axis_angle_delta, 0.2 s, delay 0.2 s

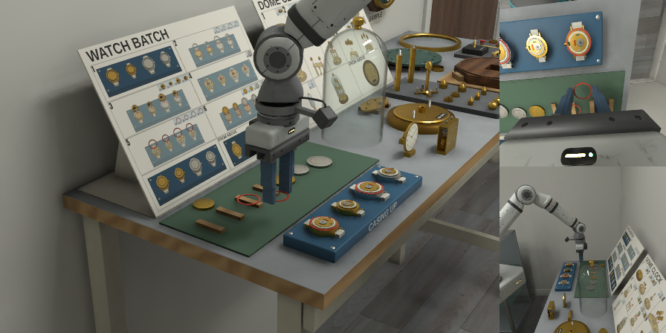R 452 429 66, 0 0 -100, -29 96 0, 36. Camera -326 1073 565, 73 -55 -41, -61 -80 -1

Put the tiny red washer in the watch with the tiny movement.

position: -4.9 -8.1 -0.2; rotation: -0.82 0.57 0.01 0.4; gripper: 3.1
